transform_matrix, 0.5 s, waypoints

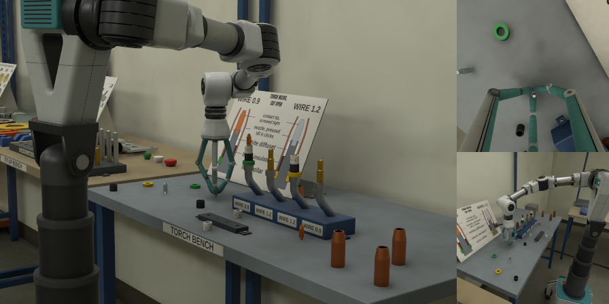R 567 109 24, 0 0 -100, 23 -97 0, 6, tips 0 -7 198, 8 6 199, -9 5 199. Base. Camera -884 -1366 482, 70 69 -17, 70 -71 1
matrix: 0.974 0.227 -0.001 0.567 0.227 -0.974 0.001 0.109 0.000 -0.001 -1.000 0.024; gripper: 0.006; thumb: 0.000 -0.007 0.198; index: 0.008 0.006 0.199; middle: -0.009 0.005 0.199
base: 0.000 0.000 0.000

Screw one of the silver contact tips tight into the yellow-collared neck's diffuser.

matrix: 0.805 0.593 -0.004 0.558 0.593 -0.805 0.000 0.066 -0.003 -0.002 -1.000 0.185; gripper: 0.008; thumb: 0.000 0.008 0.192; index: -0.011 -0.006 0.190; middle: 0.010 -0.006 0.190
